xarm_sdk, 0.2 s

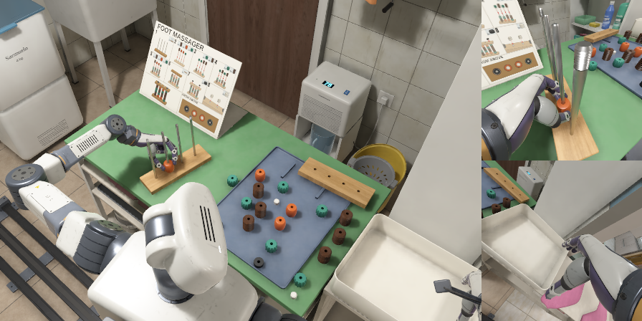R 354 -518 272, 0 0 -100, 100 0 0, 96, tips 15 -12 123, 21 106 124, 4 106 125, -13 107 122, -28 104 102. L 515 397 56, -17 -51 -84, -93 38 -4, 27, tips 15 -24 124, 24 -65 125, 6 -68 125, -10 -43 56, -22 -42 51. Base. Camera -203 -269 1186, 57 31 -76, 48 -88 0
right.set_servo_cartesian([354.4, -517.9, 271.9, -180.0, 0.0, 90.0])
right.set_gripper_position(850)
right.move_thumb(14.9, -12.0, 123.1)
right.move_index(21.1, 105.6, 124.2)
right.move_middle(3.9, 106.3, 125.3)
right.move_ring(-12.6, 106.7, 121.6)
right.move_little(-28.1, 104.4, 102.2)
left.set_servo_cartesian([515.1, 396.9, 55.5, -177.3, -32.6, -113.6])
left.set_gripper_position(240)
left.move_thumb(14.6, -24.5, 124.1)
left.move_index(23.7, -64.8, 125.5)
left.move_middle(5.9, -68.4, 125.1)
left.move_ring(-10.3, -42.8, 55.5)
left.move_little(-22.0, -41.9, 50.9)
base.move(0.0, 0.0, 0.0)

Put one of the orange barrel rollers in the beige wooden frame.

right.set_servo_cartesian([354.3, -517.9, 271.9, -180.0, 0.0, 90.0])
left.set_servo_cartesian([515.0, 396.9, 55.4, -177.3, -32.6, -113.6])
left.set_gripper_position(252)
left.move_thumb(14.6, -22.5, 124.1)
left.move_index(23.7, -66.8, 125.5)
left.move_middle(6.0, -70.4, 125.1)
left.move_ring(-10.7, -42.3, 56.0)
left.move_little(-21.6, -41.9, 50.9)
base.move(0.0, 0.1, 0.0)
